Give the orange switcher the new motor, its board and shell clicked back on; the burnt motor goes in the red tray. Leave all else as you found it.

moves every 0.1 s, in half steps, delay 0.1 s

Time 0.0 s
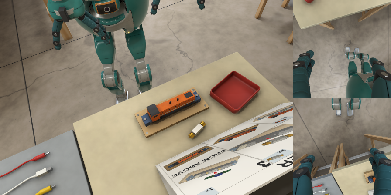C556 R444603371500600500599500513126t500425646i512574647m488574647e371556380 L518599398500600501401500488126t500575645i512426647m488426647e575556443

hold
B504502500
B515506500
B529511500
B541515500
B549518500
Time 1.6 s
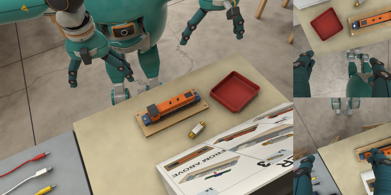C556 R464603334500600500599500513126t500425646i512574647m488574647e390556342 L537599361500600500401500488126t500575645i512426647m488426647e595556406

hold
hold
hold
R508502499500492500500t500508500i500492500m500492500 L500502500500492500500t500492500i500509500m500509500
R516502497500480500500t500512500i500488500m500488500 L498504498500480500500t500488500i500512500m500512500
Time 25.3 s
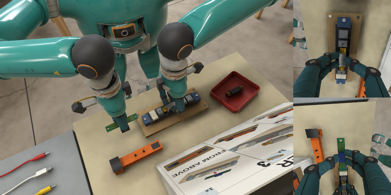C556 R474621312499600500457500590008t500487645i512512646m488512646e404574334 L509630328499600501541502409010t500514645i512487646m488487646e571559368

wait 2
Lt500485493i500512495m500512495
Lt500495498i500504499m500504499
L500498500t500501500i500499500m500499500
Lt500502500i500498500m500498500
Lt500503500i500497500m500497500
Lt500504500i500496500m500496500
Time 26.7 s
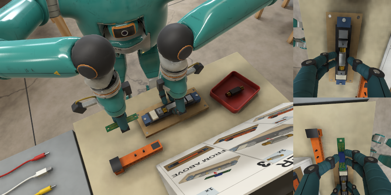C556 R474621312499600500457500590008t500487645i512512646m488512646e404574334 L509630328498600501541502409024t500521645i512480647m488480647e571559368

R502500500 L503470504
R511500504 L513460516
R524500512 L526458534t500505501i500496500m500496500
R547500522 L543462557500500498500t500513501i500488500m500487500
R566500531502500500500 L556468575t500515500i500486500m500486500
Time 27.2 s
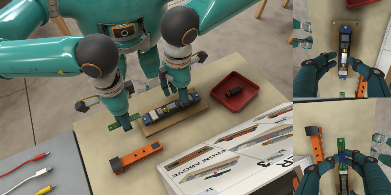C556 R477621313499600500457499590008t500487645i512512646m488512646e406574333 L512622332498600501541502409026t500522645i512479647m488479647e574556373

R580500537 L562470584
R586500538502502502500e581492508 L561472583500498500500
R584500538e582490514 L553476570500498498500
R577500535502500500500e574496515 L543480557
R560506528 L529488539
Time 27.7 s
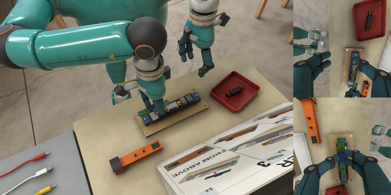C556 R500621324498600502458497591008t500487645i512512646m488512646e430573336 L529613354500600499542500409055t500537645i512465647m488465647e592555397

R544508521 L518492523
R524512510500500500500 L506496511
R509516503
R500512500 L500500500
hold
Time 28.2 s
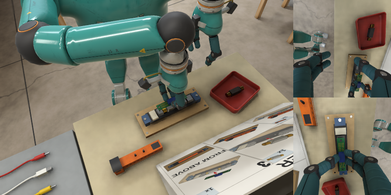C556 R508624328498600503458497591008t500487645i512512646m488512646e436575338 L532611359500600500542500409055t500537645i512465647m488465647e594556400

hold
hold
R500502500
R500506500502500500500
R500510500
R502508502502498500500
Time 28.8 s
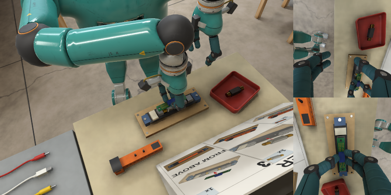C556 R508625328499600504458496591008t500487645i512512646m488512646e436576337 L532611359500600500542500409055t500537645i512465647m488465647e594556400

R500508502
R500508500500500500500
R500508498
R500508500
R500506500
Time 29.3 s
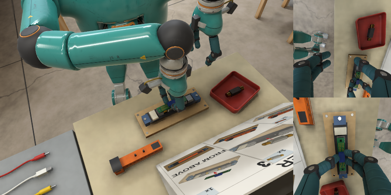C556 R508627328499600504457496590008t500487645i512512646m488512646e436577337 L532611359500600500542500409055t500537645i512465647m488465647e594556400

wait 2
R500504500
R500508500
R500512500
R500516500
R500520500
R500522500
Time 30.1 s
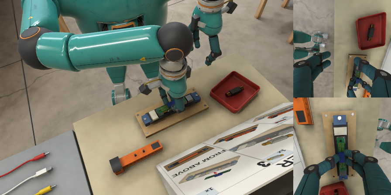C556 R508628328499600504457496590008t500487644i512512646m488512646e435578337 L532611359500600500542500409055t500537645i512465647m488465647e594556400

R500522500t500521489i500482492
hold
R502514500
R502508500
R500502500e500494500
R500496500e500490502 Le498502500
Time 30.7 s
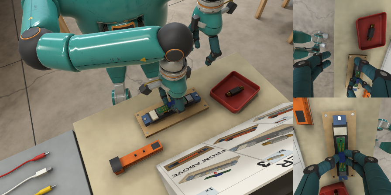C556 R508628328499600504457496590008t500487644i512512646m488512646e436577337 L532611359500600500542500409055t500537645i512465647m488465647e594557400

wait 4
Rt500516493i500486494m500486494
R500500500t500506498i500495498m500495498
Rt500499500i500501500m500501500
Rt500498500i500502500m500502500
Rt500497500i500503500m500503500
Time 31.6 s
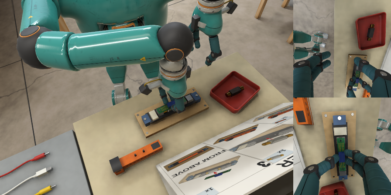C556 R508628328499600504457496590011t500485645i512513647m488513647e435577337 L532611359500600500542500409055t500537645i512465647m488465647e594557400

Rt500496500i500504500m500504500
hold
Ri500504500m500504500
Rt500497500i500505500m500505500
R500500500t500494501i500507500m500507500
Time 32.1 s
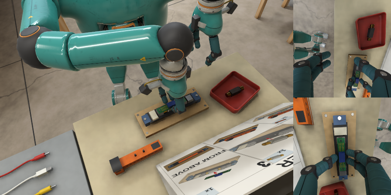C556 R508628328499600504457496590020t500481645i512518647m488518647e435577337 L532611359500600500542500409055t500537645i512465647m488465647e594557400

R500496500t500494501i500506500m500506500
R500484500
R500472498
R489466486
R476468468
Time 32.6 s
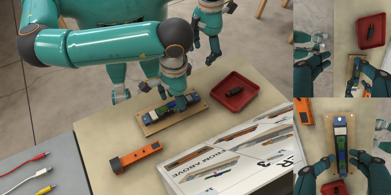C556 R508624327499600504457496590033t500475646i512525647m488525647e435574337 L532611359500600500542500409055t500537645i512465647m488465647e594557400

R457482443498500500500
R444494425496500499500
R438500416
R438500414498500500500e464500492
R441500419496500501500e471496497
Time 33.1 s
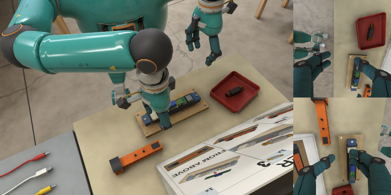C556 R495620309499600502457498590033t500475646i512525647m488525647e426574335 L532611359500600500542500409055t500537645i512465647m488465647e594556400

R447502428496500499500e475500494
R458512445e481506495
R473518464
R487522482498500500500
R497522494
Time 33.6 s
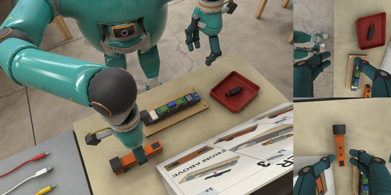C556 R483623293500600501457499590033t500475646i512525647m488525647e421576334 L532611359500600500542500409055t500537645i512465647m488465647e594557400

hold
R500504502
hold
hold
R502510500
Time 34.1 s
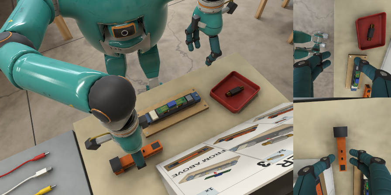C556 R483625293500600500457500590033t500475646i512525647m488525647e421577334 L532611359500600500542500409055t500537645i512465647m488465647e594557400

R502520500
R502530500
R500536498
R500534500
R500528500t500505500i500496500m500495500
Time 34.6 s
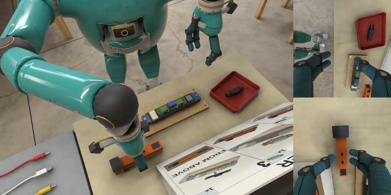C556 R483633293500600500457500590033t500475646i512525647m488525647e420581333 L532611359500600500542500409055t500537645i512465647m488465647e594557400

R500518500t500506500i500495500
R500510500t500506500i500495500m500495500
R500504500t500506500i500495500m500495500
Rt500506500i500495500m500495500
Rt500502500i500499500m500499500
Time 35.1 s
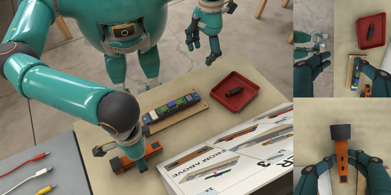C556 R483636293500600500457500590021t500481646i512519647m488519647e420583333 L532611359500600500542500409055t500537645i512465647m488465647e594557400

Rt500512495i500492497m500491497
Rt500522489i500483493m500483493
Rt500529484i500477490m500477490
R500496500m500477490
R500484500t500528485i500476490m500476490
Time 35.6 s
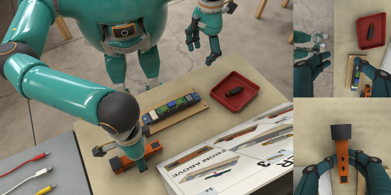C556 R483636293500600500457500590018t500484645i512519647m488519647e420583333 L532611359500600500542500409055t500537645i512465647m488465647e594557400

R500468502
R506446509
R516428522
R534432545e520458509
R550452566e526468510
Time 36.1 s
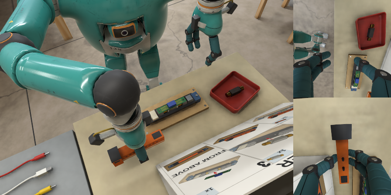C556 R487621298500600500457500590018t500484645i512519647m488519647e422575334 L532611359500600500542500409055t500537645i512465647m488465647e594556400

R559476579e528482509
R561494583e530490509
R559500581e534492510
R556500577502500500500 Le500500500
R546502565
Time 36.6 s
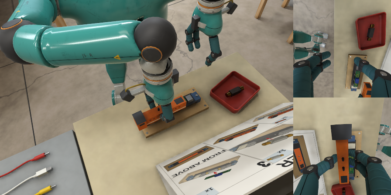C556 R502619318499600500457500590017t500484645i512519647m488519647e429572336 L532612359500600500542500409055t500537645i512465647m488465647e594557400

R535500549
R519514527
R508514511
R502512502
hold
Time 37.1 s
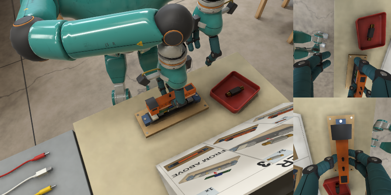C556 R508621328500600500457500590017t500484645i512519647m488519647e435572338 L532611359500600500542500409055t500537645i512465647m488465647e594557400

hold
hold
R500502500502502500500
R500506500504502501500
R500510500505500503500
R500510498
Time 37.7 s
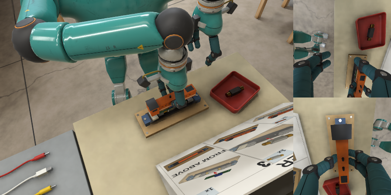C556 R508622328499600503458497591017t500484645i512519647m488519647e436573338 L532611359500600500542500409055t500537645i512465647m488465647e594557400

R500510498
R500510500
R500510502
R500510500
R500510500
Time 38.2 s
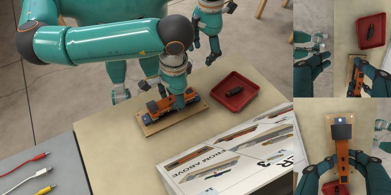C556 R508625327498600503458497591017t500484645i512519647m488519647e436575338 L532611359500600500542500409055t500537645i512465647m488465647e594557400

R500510500
R500510500
R500510500
R500508500
R500508500
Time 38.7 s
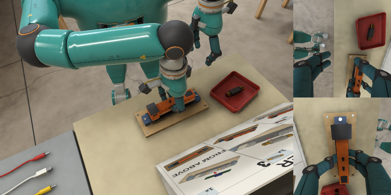C556 R508627327498600503458497591017t500484645i512519647m488519647e436576337 L532611359500600500542500409055t500537645i512465647m488465647e594557400

R500508500t500527486m500475489
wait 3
R500504500
R500510500
R500516500
R500520500
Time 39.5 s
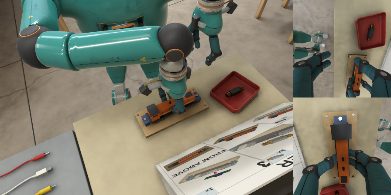C556 R508629327499600503458497591017t500484645i512518646m488518646e435577337 L532611359500600500542500409055t500537645i512465647m488465647e594557400

R500526500
R500530500t500528485i500477491m500477491
hold
hold
R500520500
R500510500
